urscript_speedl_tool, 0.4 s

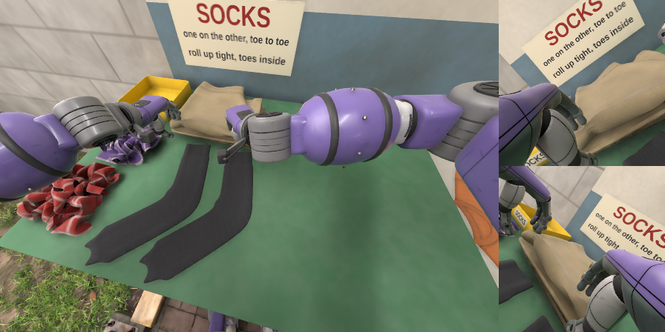R -38 339 343, -12 94 33, -33 -35 88, 45, tips 15 17 124, 21 77 125, 4 77 125, -13 77 122. L -229 339 387, 7 94 35, -17 35 -92, 44, tips 15 -17 125, 21 -76 125, 4 -77 125, -12 -77 122. Base. Head 0 55. Camera 1236, 0 82 57, 100 0 0

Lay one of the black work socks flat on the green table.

speedl(in_tool([-0.009, -0.060, -0.068, 0.13, 0.02, -0.05]), a=5) # right
rq_move(127) # right
set_thumb([0.000, -0.003, 0.000]) # right
set_index([0.000, 0.004, 0.000]) # right
set_middle([0.000, 0.003, 0.000]) # right
set_ring([0.001, 0.006, 0.000]) # right
speedl(in_tool([-0.011, 0.046, -0.063, -0.14, 0.02, 0.06]), a=5) # left
rq_move(126) # left
set_thumb([0.000, 0.003, 0.000]) # left
set_index([0.000, -0.005, 0.000]) # left
set_middle([0.000, -0.005, 0.000]) # left
set_ring([0.000, -0.006, 0.000]) # left
set_base([0.000, 0.000, 0.000])
set_head([0.00, 0.00])
